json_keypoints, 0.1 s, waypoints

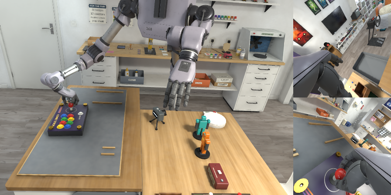R 332 -478 978, 0 0 -100, -70 71 0, 28, tips 15 25 124, 22 69 125, 5 68 125, -11 40 60, -27 38 55. L 590 256 1363, 0 0 -100, -100 0 0, 96, tips 15 12 123, 26 -105 124, 5 -106 125, -16 -106 122, -40 -102 103. Base. Camera 1241 411 1723, -81 -32 -48, -40 91 7
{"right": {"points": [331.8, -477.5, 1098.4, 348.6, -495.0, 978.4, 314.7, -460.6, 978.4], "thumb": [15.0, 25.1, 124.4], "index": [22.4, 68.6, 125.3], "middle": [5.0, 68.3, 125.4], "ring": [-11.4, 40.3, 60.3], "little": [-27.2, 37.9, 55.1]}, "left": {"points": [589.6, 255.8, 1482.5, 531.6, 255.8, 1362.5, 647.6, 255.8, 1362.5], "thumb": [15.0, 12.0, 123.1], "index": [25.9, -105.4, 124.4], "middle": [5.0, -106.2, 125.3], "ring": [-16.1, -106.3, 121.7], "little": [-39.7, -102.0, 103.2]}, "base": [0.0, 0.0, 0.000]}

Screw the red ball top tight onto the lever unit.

{"right": {"points": [331.8, -478.4, 1099.1, 340.3, -493.3, 979.1, 323.2, -463.2, 979.1], "thumb": [16.0, 31.7, 123.3], "index": [22.4, 65.0, 125.2], "middle": [5.0, 66.1, 124.8], "ring": [-11.4, 40.2, 59.0], "little": [-27.2, 37.8, 54.2]}, "left": {"points": [589.4, 255.6, 1482.3, 531.4, 255.6, 1362.3, 647.4, 255.6, 1362.3]}, "base": [0.0, 0.1, 0.000]}
